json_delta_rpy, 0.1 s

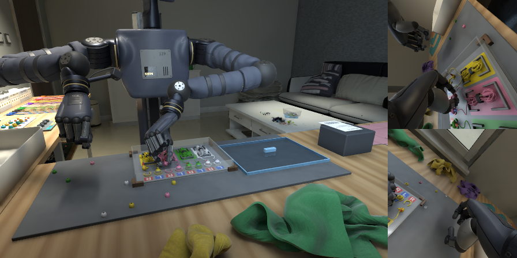R 504 -242 105, 0 0 -100, 100 0 0, 11, tips 17 29 106, 17 66 108, 6 43 74, -10 40 66, -21 39 60. L 494 -51 31, 44 15 -89, -32 95 0, 2, tips 15 -34 124, 16 -58 126, 7 -44 66, -10 -41 59, -21 -40 53. Base. Camera 1110 -147 324, -91 28 -30, 29 96 -2

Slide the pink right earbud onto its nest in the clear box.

{"left": {"position": {"x": -0.1, "y": -0.1, "z": -0.5}, "grip": 0.00}}
